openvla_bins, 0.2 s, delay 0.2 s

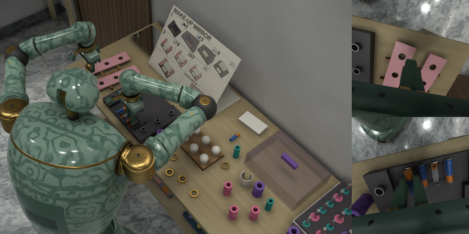R -180 2 1739, -6 65 76, -62 -62 48, 13. L -357 -203 1836, -1 61 79, -62 -63 48, 0. Base. Camera 1438, 0 -61 -79

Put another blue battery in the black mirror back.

128 128 129 128 128 128 1 128 128 128 128 128 128 1 128 128 128
